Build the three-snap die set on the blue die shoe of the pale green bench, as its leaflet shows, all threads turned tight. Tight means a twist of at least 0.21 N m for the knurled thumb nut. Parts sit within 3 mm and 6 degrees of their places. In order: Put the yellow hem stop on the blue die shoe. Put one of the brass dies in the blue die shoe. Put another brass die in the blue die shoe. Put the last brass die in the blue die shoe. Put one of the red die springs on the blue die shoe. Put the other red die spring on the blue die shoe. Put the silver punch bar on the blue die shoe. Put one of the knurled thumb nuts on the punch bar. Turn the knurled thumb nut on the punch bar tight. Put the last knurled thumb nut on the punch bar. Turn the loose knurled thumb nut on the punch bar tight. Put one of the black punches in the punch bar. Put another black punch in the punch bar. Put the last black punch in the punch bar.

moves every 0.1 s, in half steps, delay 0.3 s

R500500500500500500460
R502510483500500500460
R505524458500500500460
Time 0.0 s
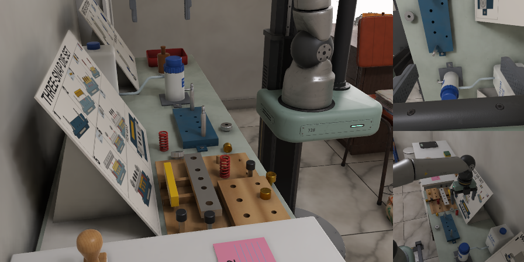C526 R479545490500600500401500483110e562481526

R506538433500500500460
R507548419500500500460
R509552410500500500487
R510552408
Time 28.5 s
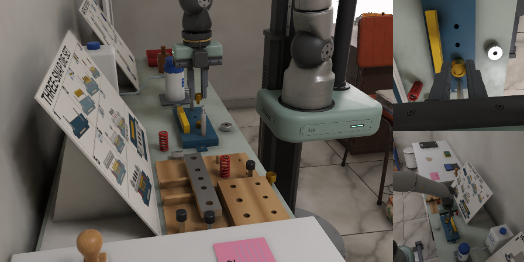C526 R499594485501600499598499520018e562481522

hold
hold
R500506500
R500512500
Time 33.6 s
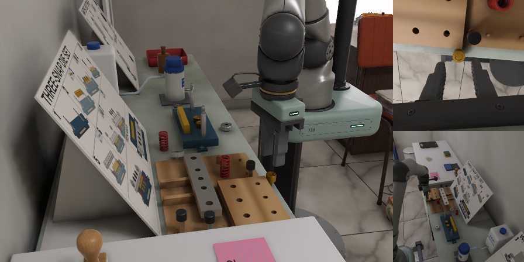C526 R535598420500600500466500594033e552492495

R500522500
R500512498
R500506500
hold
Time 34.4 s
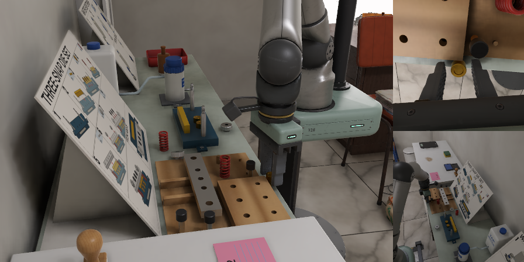C526 R535609420500600500466500594033e548495491

hold
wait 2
R500478500
R498450502500498500500
R495422507500486500500
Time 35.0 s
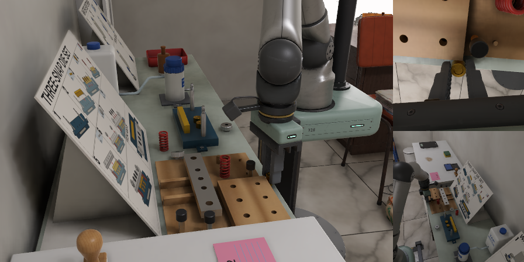C526 R535609420500600500466500594018e548495491

R490410519500472500500
R477422546500466500500
R464446571500464500500
R454472588500462500500
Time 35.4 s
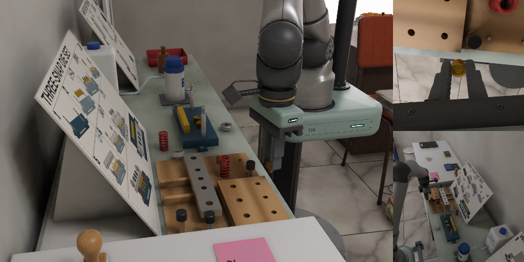C526 R534599421500600500462500592018e551492496

R452490597502462500500
R450500599502462500500
R450502597502460500500
R450500599500460500500
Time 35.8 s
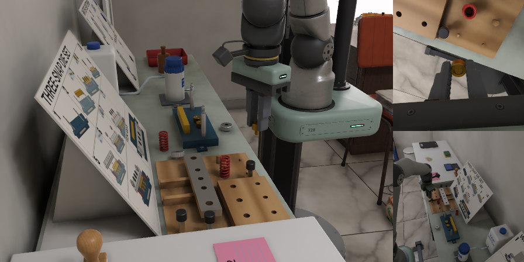C526 R527587435500600499438501578018e556485510

R450500599500462500500
R450500599500462502500
R448500597502462502500
R450500597502462500500
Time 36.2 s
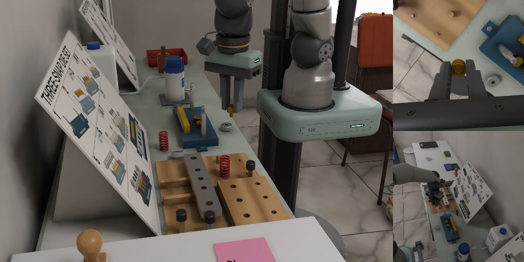C526 R516587457501600499418501557018e561482520

R451508595502462500500
R457532585500460502500
R464558569500462502500e461506511
R478570542500470500500
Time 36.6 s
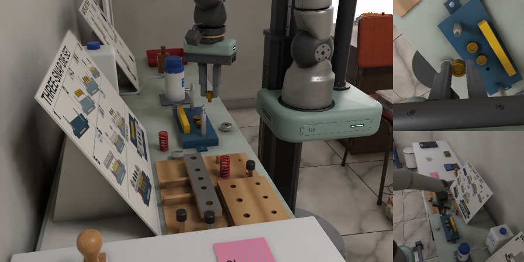C526 R504587481501600499404501528018e565480527

R491564516500480500500
R500538502500488502500
hold
R500500500500500500500
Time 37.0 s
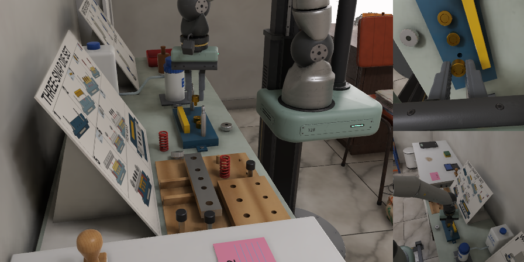C526 R497599494501600499400501503018e556482528

hold
hold
R500506500
R500512500
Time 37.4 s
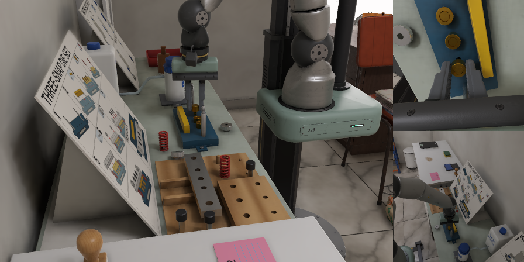C526 R498603494500600500400500499018e555482528

R500514500
R500516500
R500518500
R500516500
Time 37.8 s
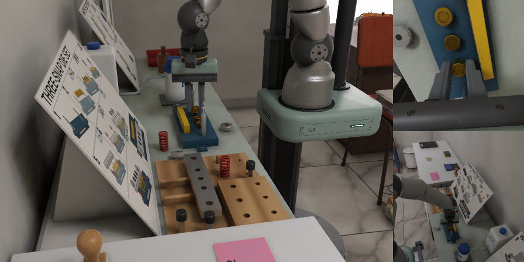C526 R497604494500600500400500500018e554483528

R500508500
hold
hold
R500504500500500500510
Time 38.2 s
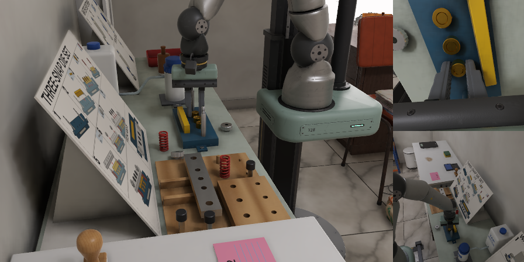C526 R497607494500600500400500500018e551483527

hold
hold
hold
R500488500
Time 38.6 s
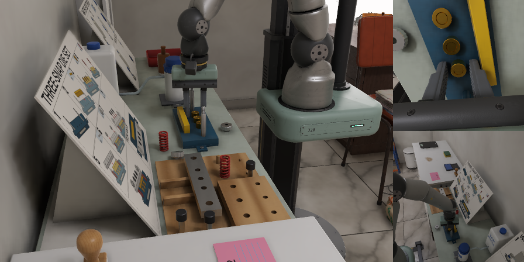C526 R497608494500600500400500500028e551483527

R500468500
R501442494500498500500
R503420485500496500500
R507416466500496500500
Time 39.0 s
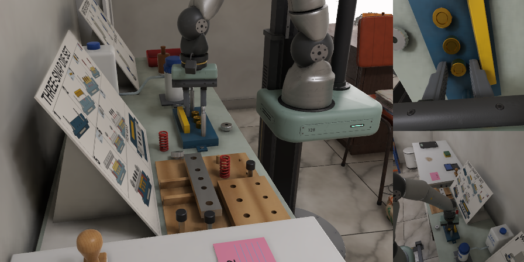C526 R497606494500600500400500500028e551483527

R514432442500494500500
R519460420502494500500
R523484407502494500500
R521496401500494498508
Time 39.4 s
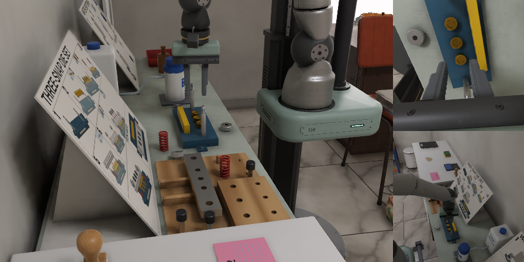C526 R499589489500600500400500497028e562481528

R523500399498494498500
R523502401500494500500e459514472
R523502401500494500500
R521500401498494500500
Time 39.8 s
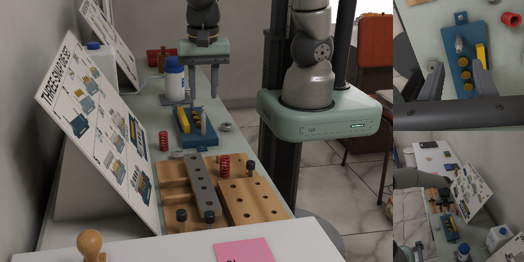C526 R503586468500600500400500492036e560481524

R525500398498494500500
R524508403500494500500
R521524407500494500500
R517540427498494500500
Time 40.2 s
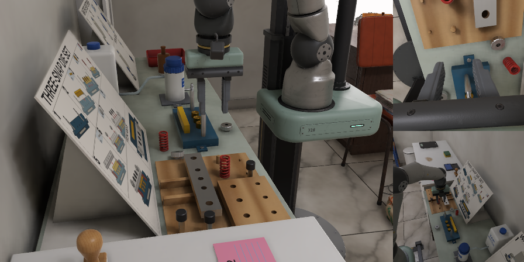C526 R509586443500600500401500487036e549486513

R510552461
R503544487498498500500
hold
hold
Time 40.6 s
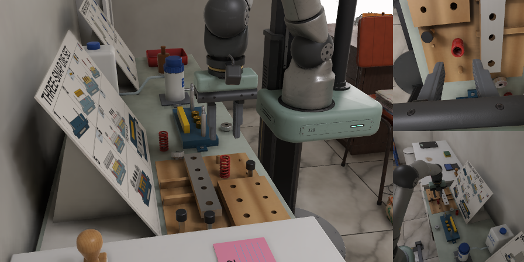C526 R512594428500600500401500483036e542493502

hold
R500500500
R500516500
R500544500
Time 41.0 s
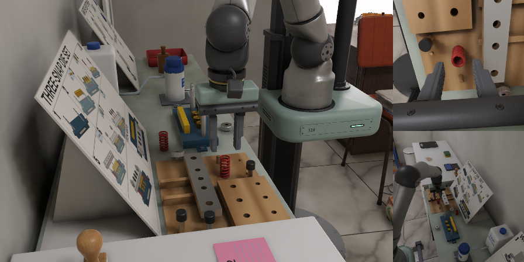C526 R512596428500600500401500483036e541493501

R500552500
R500536500
R498516502
hold
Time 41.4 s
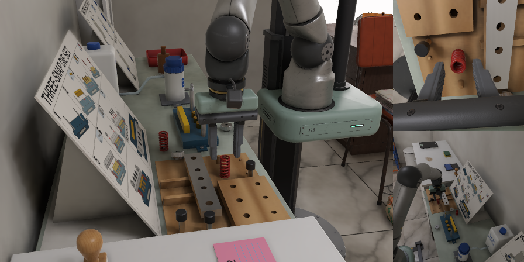C526 R512602428500600500401500483036e540495500

R500500500
R500500500500500500464
R500500500
hold
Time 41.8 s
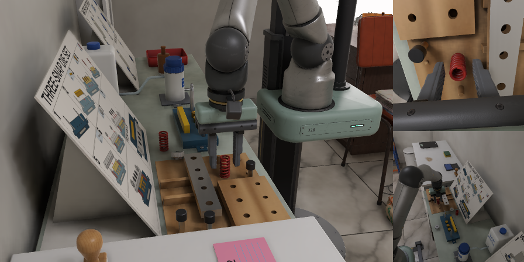C526 R512606428500600500401500483036e538496498

hold
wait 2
R500482500e498496509
R500460500
R498434502
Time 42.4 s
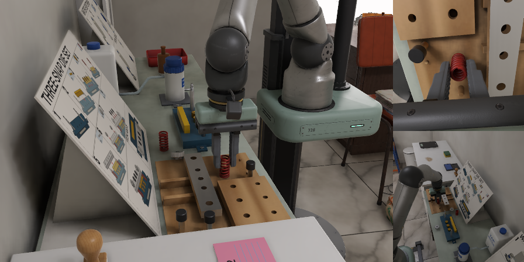C526 R512606428500600500401500483021e538496498

R498416509
R493412526
R489420541
R483440563
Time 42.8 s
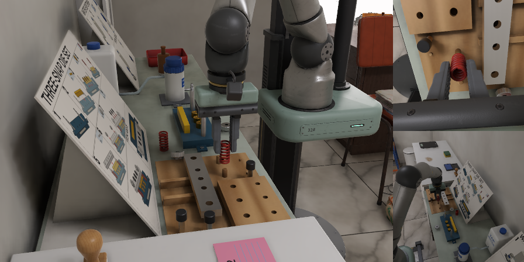C526 R512595428500600500401500483021e540494502

R479462582
R477476591
R475482591
R474488594
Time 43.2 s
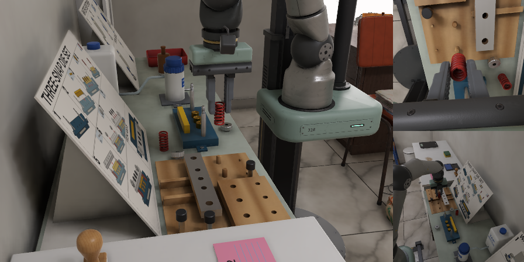C526 R509579439500600499401500483021e548487511

R477498589
R485518563
R491534533
R497526513
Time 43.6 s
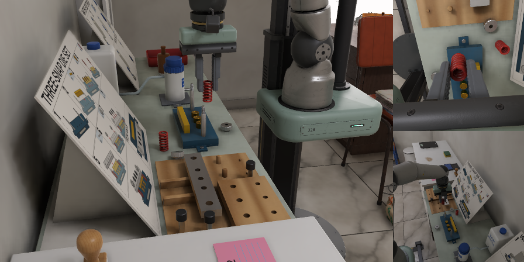C526 R504576460500600499401500483021e558482522

hold
hold
hold
R498506500
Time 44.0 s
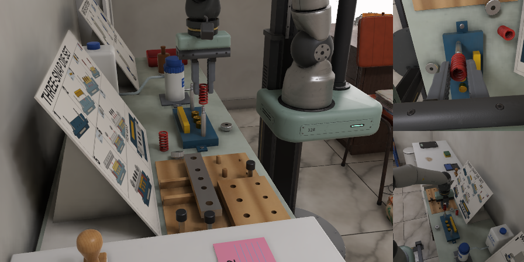C526 R502581467500600500401500483021e560481524

R498512498
R500520498
R500526500
R500528500
R500530500
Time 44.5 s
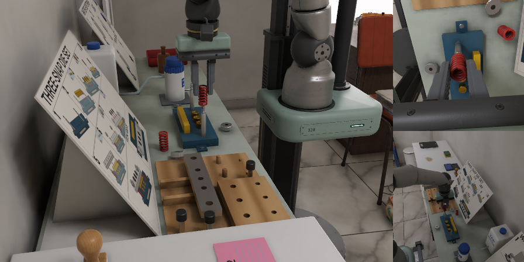C526 R502582467500600500401500483021e559482523

R502536500e477508499
R500544500
R500550500
R502548500
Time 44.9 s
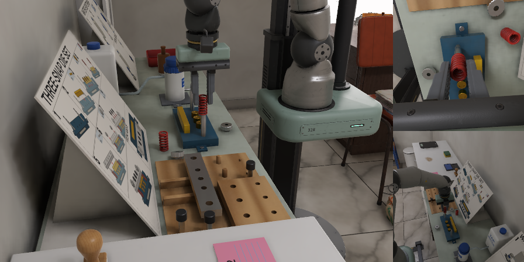C526 R502589467500600500401500483021e556482522

R500538500
R500524500
R500512500
hold
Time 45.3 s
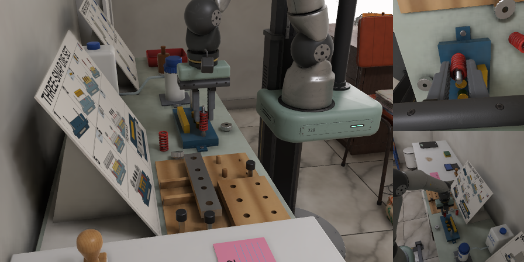C526 R502599466500600500401500483021e549485521

hold
R500504500500500500510
R500504500500500500509
hold
hold
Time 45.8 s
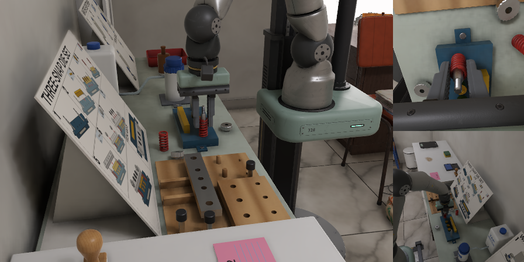C526 R502602466500600500401500483021e548486520

R500488500
R500468500
R498444498
R491424498
